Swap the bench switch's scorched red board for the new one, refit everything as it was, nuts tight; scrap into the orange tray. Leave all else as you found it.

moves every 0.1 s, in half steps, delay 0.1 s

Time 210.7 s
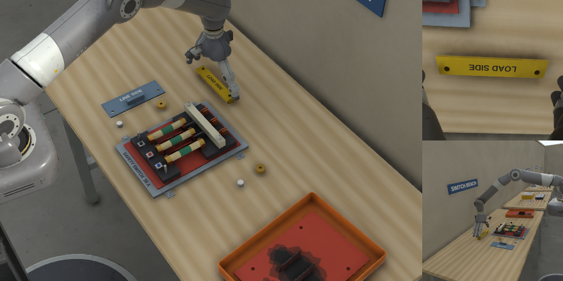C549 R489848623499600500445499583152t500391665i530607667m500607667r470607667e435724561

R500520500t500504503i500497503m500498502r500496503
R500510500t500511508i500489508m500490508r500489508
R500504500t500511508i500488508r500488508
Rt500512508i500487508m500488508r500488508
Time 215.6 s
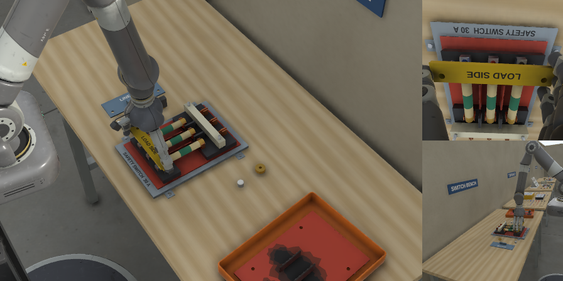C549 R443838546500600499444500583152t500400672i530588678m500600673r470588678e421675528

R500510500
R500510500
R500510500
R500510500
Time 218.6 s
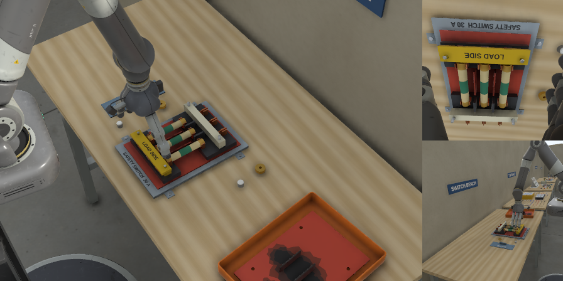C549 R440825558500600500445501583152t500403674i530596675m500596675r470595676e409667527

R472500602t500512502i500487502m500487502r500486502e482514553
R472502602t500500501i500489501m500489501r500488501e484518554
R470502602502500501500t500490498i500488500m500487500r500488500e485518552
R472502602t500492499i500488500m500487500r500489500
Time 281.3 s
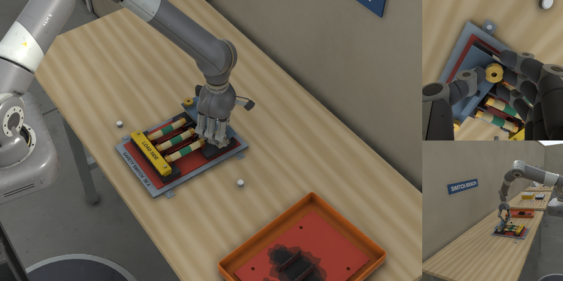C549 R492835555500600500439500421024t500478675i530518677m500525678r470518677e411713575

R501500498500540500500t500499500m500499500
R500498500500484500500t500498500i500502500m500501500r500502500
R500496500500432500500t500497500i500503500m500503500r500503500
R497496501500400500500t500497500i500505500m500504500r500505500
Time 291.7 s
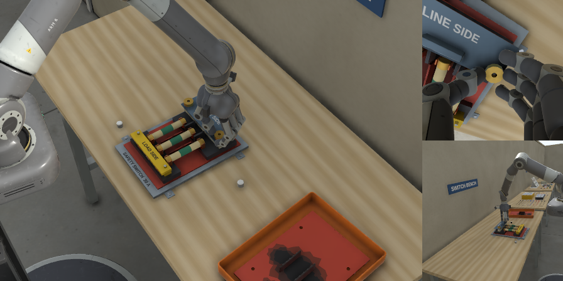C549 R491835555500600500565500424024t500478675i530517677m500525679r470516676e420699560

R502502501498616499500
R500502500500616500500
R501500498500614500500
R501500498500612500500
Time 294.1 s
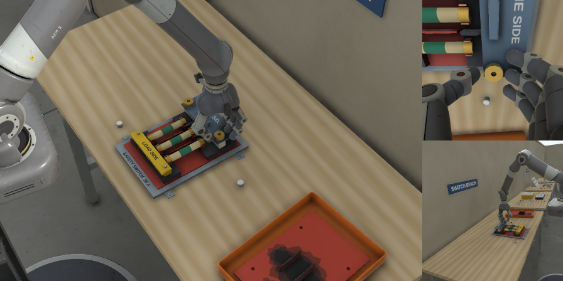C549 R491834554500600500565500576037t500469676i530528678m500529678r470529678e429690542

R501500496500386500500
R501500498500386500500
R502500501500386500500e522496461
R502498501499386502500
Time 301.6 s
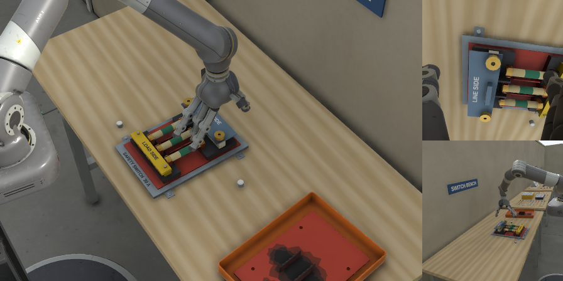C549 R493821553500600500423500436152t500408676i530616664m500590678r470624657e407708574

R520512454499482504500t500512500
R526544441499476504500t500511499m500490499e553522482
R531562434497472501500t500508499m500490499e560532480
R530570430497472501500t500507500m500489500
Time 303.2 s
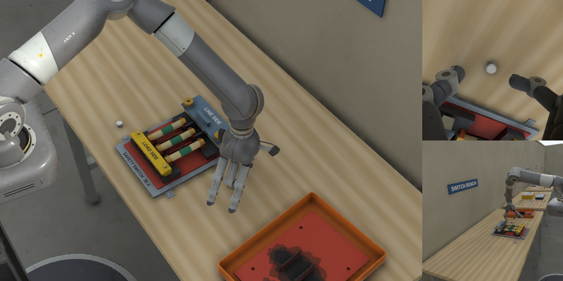C549 R506847524498600495456495410056t500450675i530620661m500529660r470625657e434721561

Rt500512486m500495500
Rt500512484m500497500
Rt500511489
Rt500509494m500499500
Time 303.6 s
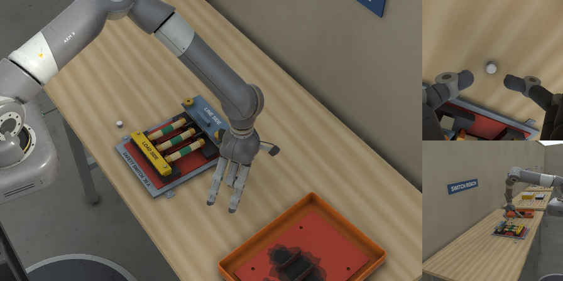C549 R506847524498600495456495410038t500465659i530620661m500525660r470625657e434721561

Rt500507499
Rt500505501
Rt500497502m500498500
R501502498t500503500m500499500
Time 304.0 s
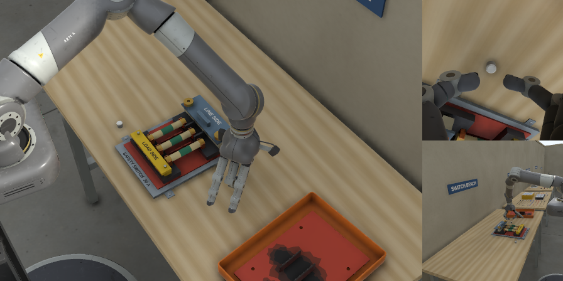C549 R506847524498600495456495410031t500470658i530620661m500524660r470625657e434721561

R498510499
R498520499m500501500
R500530500t500502500
R500536500
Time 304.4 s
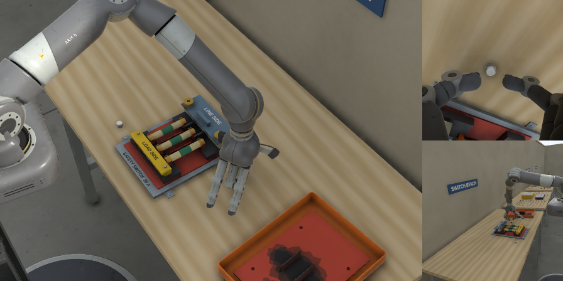C549 R506851524498600495456495410028t500473658i530620661m500524660r470625657e435724561

R500532500
R500522500t500503500m500497500
R500512500t500505500m500495500
R500506500m500495500
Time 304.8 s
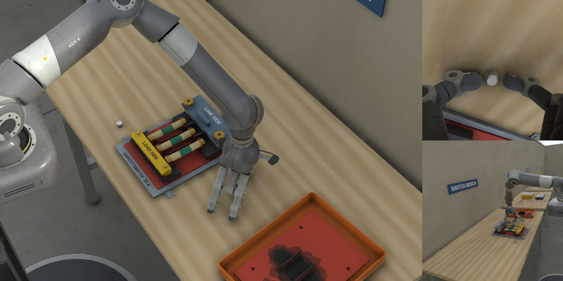C549 R506856524498600495456495410023t500476658i530620661m500522660r470625657e436727561

Rt500504500m500495500
R500502500t500503500m500495500
Rt500503500m500495500
Rt500504500m500495500
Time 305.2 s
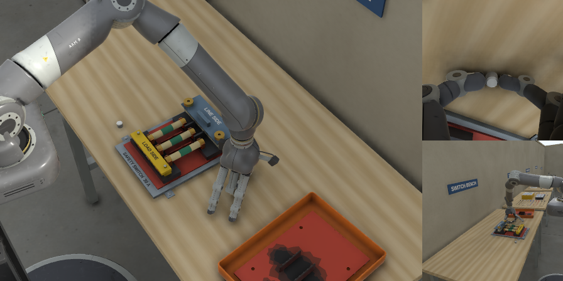C549 R506857524498600495456495410015t500478658i530620661m500517660r470625657e437728561

Rt500502498i500504496m500495497r500499501
Rt500511493i500501499m500481488r500494505
Rt500519486i500498502m500469476r500493506
Rt500522485i500495504m500466474r500492506
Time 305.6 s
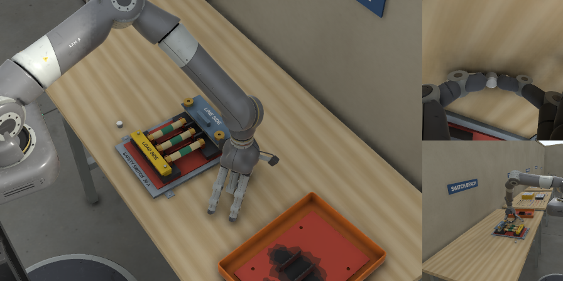C549 R506857524498600495456495410011t500481657i530617664m500515658r470619661e437728561

Rt500523486i500494504m500465475r500492506
Ri500493505r500492506
Ri500493504r500492505
R500488500i500492505m500465473r500492505
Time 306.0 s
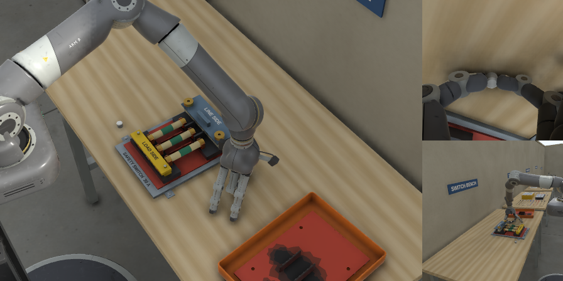C549 R506857524498600495456495410011t500481657i530609669m500515659r470610668e437728561

R498474499i500493504r500492505
R494450500500498500500i500492504r500492505e483470507
R487430502500492500500i500494503r500492505
R468428506500480500500i500494503r500492504
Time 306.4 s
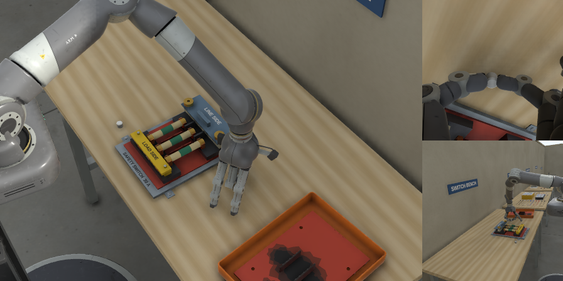C549 R504844524499600495460495408011t500481657i530600674m500515659r470600674e433720562

R447436507499468502500i500494503
R425452510499456502500
R407464513500446500500r500497501
R398470514500442500500
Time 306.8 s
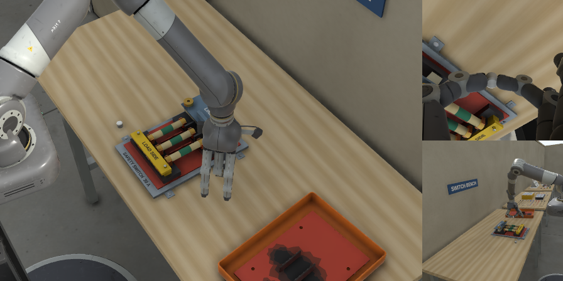C549 R489835526501600495490495401011t500481657i530596676m500515659r470596676e421702562

R396470513499442502500
R399470512499442502500
R403474513499444502500
R414486511499452502500
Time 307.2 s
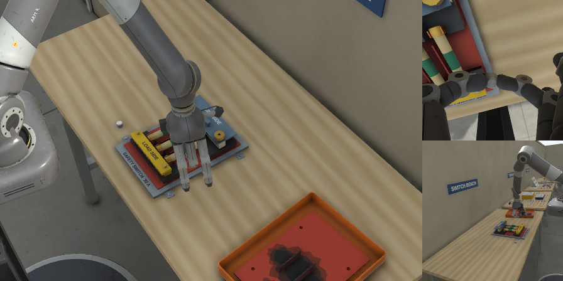C549 R466829529503600496534495406011t500481657i530595676m500515659r470594676e406683555

R429502510499460502500
R453530507499472502500
R473552504499484502500e529518501
R487550500499492502500e536526506
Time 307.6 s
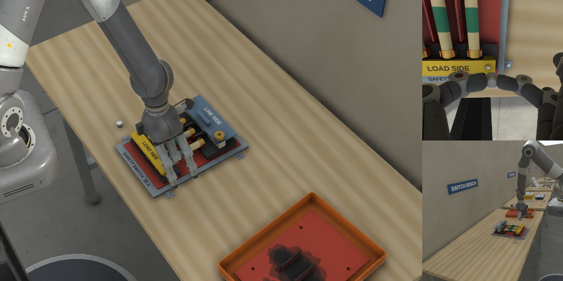C549 R455834530503600496555495416011t500481657i530595676m500515659r470594676e406680552

R496534501e528518503
R500516500e516510501
R500506500e507504498
Re501500498
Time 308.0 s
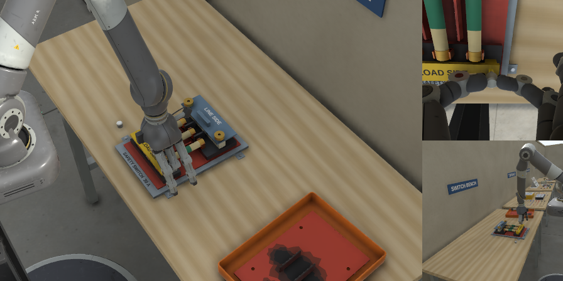C549 R454839531503600496556495417011t500481657i530595676m500515659r470594676e410683552

hold
hold
hold
R502498501
hold
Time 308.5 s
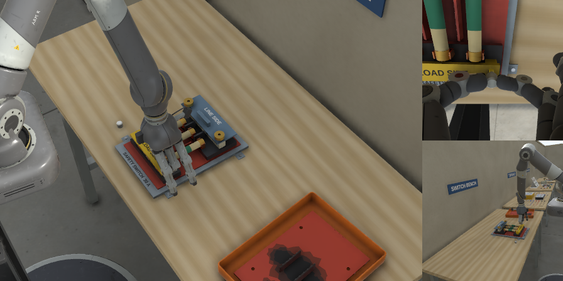C549 R454839531503600496556495417011t500481657i530595676m500515659r470594676e410683552

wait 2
R500502500
R501504498
R501506498499500497500
R500508500
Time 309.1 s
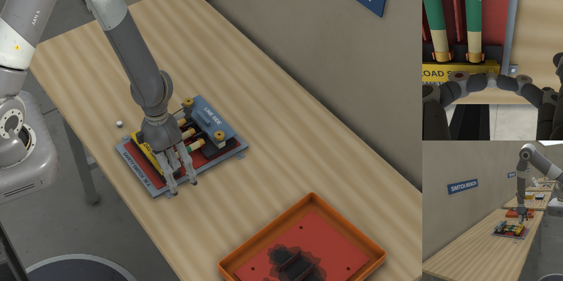C549 R455840531503600496556495417011t500481657i530595676m500515659r470594676e410683552

R498510499
R500510500
R500510500
R500510500
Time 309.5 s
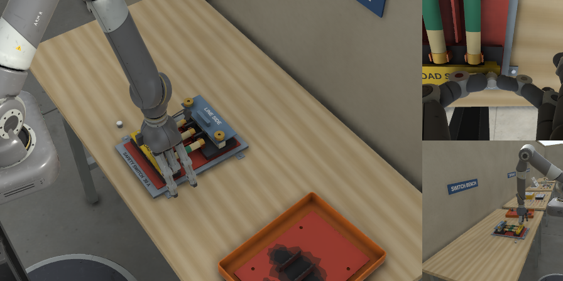C549 R454842531504600496556494417011t500481657i530595676m500515659r470594676e412685553

R500508500
hold
hold
R500500500t500513493m500478487
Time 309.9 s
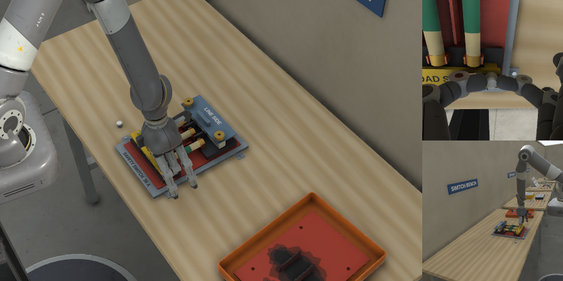C549 R454843531504600496555494417011t500481657i530595676m500515659r470594676e413685552

R500498500t500501499m500497499
Rt500499500m500501500
R500496500t500497500m500502500
R500488500t500497500m500502500
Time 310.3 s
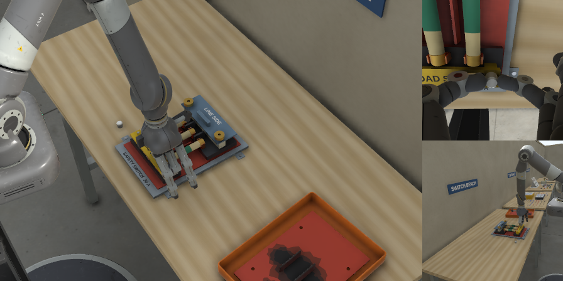C549 R455842531504600496556494417016t500478657i530595676m500517660r470594676e412685552

R500480500501500503500t500493500i500507497m500507500r500507497
R501480498505500504500t500489501i500517491m500512500r500516491
R501482498508500507500t500493501i500517490m500509500r500517491
R501488498i500514490r500516490
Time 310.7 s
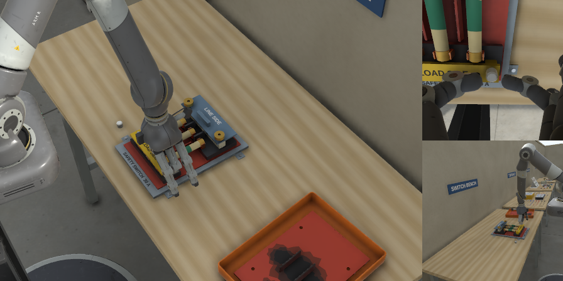C549 R454838530501600499556499417033t500470658i530609670m500526660r470607670e411682550

Rt500509500i500516487m500495500r500518487
R500498500m500495500
R500498500t500507500i500509493m500495500
Rt500503500m500495500
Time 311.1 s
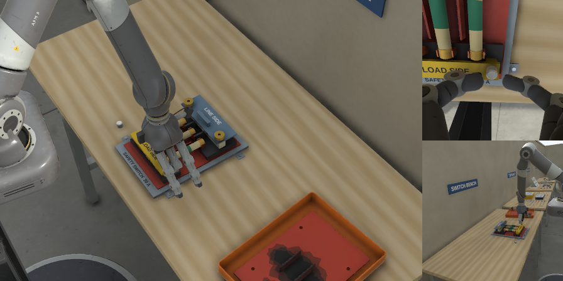C549 R455837531500600500556500417021t500478658i530625657m500522660r470624657e411681549

R500502500t500501500m500495500
Rt500502500m500495500
R500502500t500503500m500495500
R501502498t500504500m500495500
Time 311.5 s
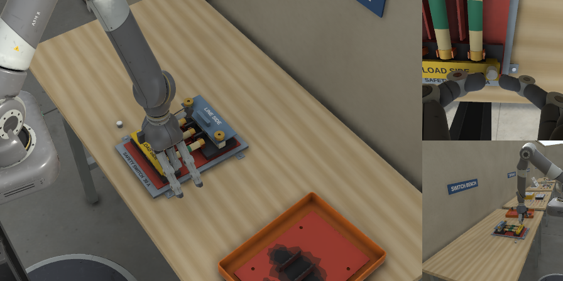C549 R455838531500600500556499417014t500480658i530625657m500516660r470625657e411682550

R499504497t500504500m500495500
R500506500t500504499m500495500
R500506500t500504499m500495500
R500506500t500504499m500495500
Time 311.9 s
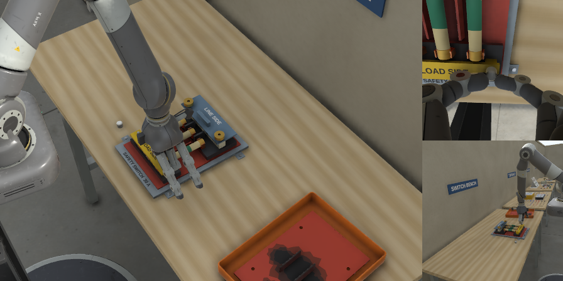C549 R455839530500600500556499417004t500484658i530625657m500511660r470625657e412682550

R500508500t500504500m500495500
R500508500t500504500
R500510500t500503501
R499512502t500503501
